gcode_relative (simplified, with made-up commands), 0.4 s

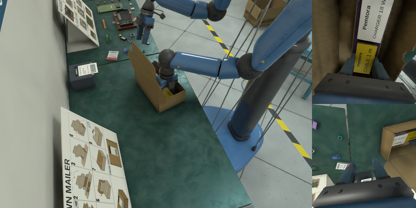R 479 -310 144, 31 27 -91, -31 93 17, 50. L 425 -17 29, 0 0 -100, -96 -29 0, 49. Base. Camera 627 662 870, -13 -59 -80, -97 24 -2

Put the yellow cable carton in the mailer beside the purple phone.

T2 G91 G1 X0.0 Y0.0 Z0.0 A0.0 B0.0 C0.0 S65.1
